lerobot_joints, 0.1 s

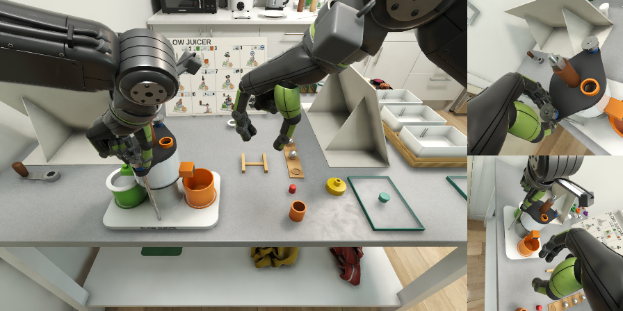R joints 100 36 -60 113 96 -86 27, 386 -45 1129, 0 -1 -100, 57 82 0, 35, tips 15 22 125, 24 72 126, 7 72 125, -10 40 66, -22 39 60. L joints 137 28 -122 114 99 -95 132, 431 183 1041, -1 0 -100, -49 -87 0, 23, tips 15 -27 124, 24 -65 126, 6 -65 125, -10 -41 59, -21 -40 53. Torso joints 360. Base. Head 0 41. Camera 106 0 1337, 75 0 -66, 0 -100 0
{"right_j1.pos": 100.4, "right_j2.pos": 35.5, "right_j3.pos": -59.8, "right_j4.pos": 113.0, "right_j5.pos": 96.4, "right_j6.pos": -86.4, "right_j7.pos": 26.7, "right_grip.pos": 36, "right_thumb_x.pos": 14.9, "right_thumb_y.pos": 22.0, "right_thumb_z.pos": 124.7, "right_index_x.pos": 23.7, "right_index_y.pos": 71.6, "right_index_z.pos": 125.6, "right_middle_x.pos": 6.8, "right_middle_y.pos": 71.6, "right_middle_z.pos": 125.0, "right_ring_x.pos": -10.0, "right_ring_y.pos": 40.4, "right_ring_z.pos": 66.0, "right_little_x.pos": -21.6, "right_little_y.pos": 39.1, "right_little_z.pos": 59.6, "left_j1.pos": 137.2, "left_j2.pos": 27.7, "left_j3.pos": -122.3, "left_j4.pos": 113.6, "left_j5.pos": 98.5, "left_j6.pos": -95.4, "left_j7.pos": 131.7, "left_grip.pos": 24, "left_thumb_x.pos": 15.1, "left_thumb_y.pos": -27.4, "left_thumb_z.pos": 124.1, "left_index_x.pos": 24.0, "left_index_y.pos": -65.1, "left_index_z.pos": 126.1, "left_middle_x.pos": 6.1, "left_middle_y.pos": -65.0, "left_middle_z.pos": 125.2, "left_ring_x.pos": -9.7, "left_ring_y.pos": -40.7, "left_ring_z.pos": 58.8, "left_little_x.pos": -21.4, "left_little_y.pos": -40.1, "left_little_z.pos": 53.4, "t1.pos": 360.1, "forward.pos": 0.0, "left.pos": 0.0, "turn_left.pos": 0.0, "pan.pos": 0.0, "tilt.pos": 41.3}

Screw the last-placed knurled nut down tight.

{"right_j1.pos": 100.4, "right_j2.pos": 35.6, "right_j3.pos": -59.8, "right_j4.pos": 113.1, "right_j5.pos": 96.3, "right_j6.pos": -86.4, "right_j7.pos": 26.7, "right_grip.pos": 37, "right_thumb_x.pos": 15.0, "right_thumb_y.pos": 22.1, "right_thumb_z.pos": 124.7, "right_index_x.pos": 23.7, "right_index_y.pos": 72.0, "right_index_z.pos": 125.7, "right_middle_x.pos": 6.8, "right_middle_y.pos": 71.2, "right_middle_z.pos": 125.2, "right_ring_x.pos": -10.1, "right_ring_y.pos": 40.6, "right_ring_z.pos": 65.9, "right_little_x.pos": -21.3, "right_little_y.pos": 39.6, "right_little_z.pos": 59.1, "left_j1.pos": 138.5, "left_j2.pos": 37.2, "left_j3.pos": -120.8, "left_j4.pos": 122.6, "left_j5.pos": 88.0, "left_j6.pos": -85.4, "left_j7.pos": 110.9, "left_grip.pos": 8, "left_thumb_x.pos": 15.1, "left_thumb_y.pos": -32.9, "left_thumb_z.pos": 122.6, "left_index_x.pos": 23.3, "left_index_y.pos": -58.2, "left_index_z.pos": 124.2, "left_middle_x.pos": 6.1, "left_middle_y.pos": -61.4, "left_middle_z.pos": 124.4, "left_ring_x.pos": -9.8, "left_ring_y.pos": -41.0, "left_ring_z.pos": 58.4, "left_little_x.pos": -21.1, "left_little_y.pos": -40.3, "left_little_z.pos": 53.0, "t1.pos": 360.7, "forward.pos": 0.0, "left.pos": 0.1, "turn_left.pos": 0.0, "pan.pos": -0.1, "tilt.pos": 41.4}
